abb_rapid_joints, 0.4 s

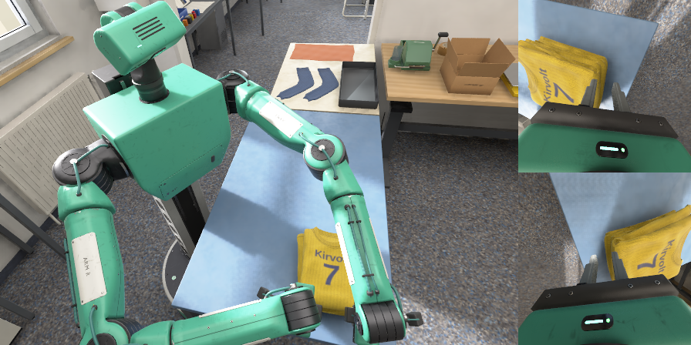R joints 70 24 -79 84 -91 80 -156, 608 -26 97, -15 31 -94, -52 79 34, 27. L joints 88 -3 -116 38 106 -92 -107, 718 53 98, -22 25 -94, 52 -79 -33, 29. Torso joints 642. Base. Camera 761 -252 910, -54 44 -72, 70 71 -8
T_ROB_R: MoveAbsJ [70.3,23.8,-79.4,83.8,-91.3,79.8,-156.1], vmax, fine, tool0;
T_ROB_R: g_MoveTo 27.3;
T_ROB_L: MoveAbsJ [88.1,-3.4,-116.0,37.7,106.4,-91.8,-107.1], vmax, fine, tool0;
T_ROB_L: g_MoveTo 29.5;
Set_torso [642.5];
Set_base [0.0,0.0,0.0];

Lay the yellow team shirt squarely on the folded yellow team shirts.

T_ROB_R: MoveAbsJ [74.3,23.6,-80.9,86.1,-94.1,83.2,-152.2], vmax, fine, tool0;
T_ROB_R: g_MoveTo 44.3;
T_ROB_L: MoveAbsJ [91.2,1.3,-112.7,46.0,106.4,-87.4,-103.9], vmax, fine, tool0;
T_ROB_L: g_MoveTo 44.4;
Set_base [0.2,-0.1,0.0];
